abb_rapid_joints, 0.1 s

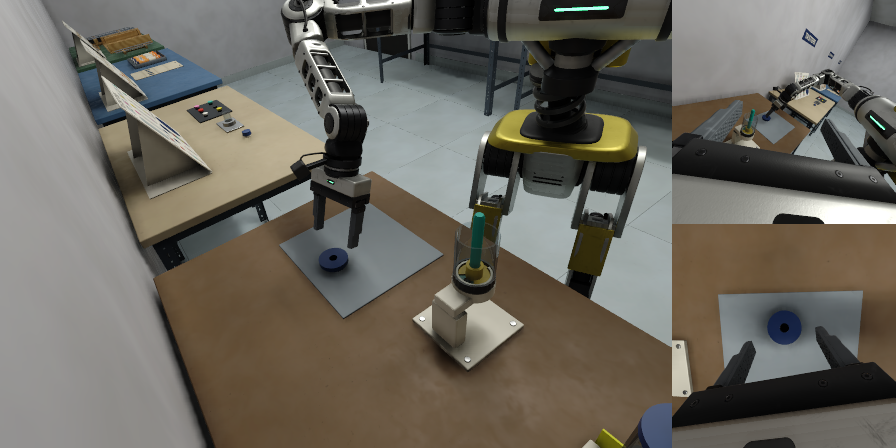R joints 100 66 -124 116 -117 59 73, 437 -316 74, 32 -8 -94, -23 -97 0, 84. L joints 29 29 19 114 -64 93 -23, 380 196 385, 14 -99 -7, -98 -14 13, 110. Torso joints 422. Base. Camera 892 49 545, -62 -49 -61, -52 84 -15
T_ROB_R: MoveAbsJ [100.3,66.2,-123.9,115.6,-117.3,58.8,72.7], vmax, fine, tool0;
T_ROB_R: g_MoveTo 84.5;
T_ROB_L: MoveAbsJ [29.1,29.3,19.0,114.2,-64.5,92.7,-23.1], vmax, fine, tool0;
T_ROB_L: g_MoveTo 110.0;
Set_torso [422.5];
Set_base [0.0,0.0,0.0];

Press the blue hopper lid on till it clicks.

T_ROB_R: MoveAbsJ [96.8,63.8,-124.0,111.6,-118.7,55.6,73.1], vmax, fine, tool0;
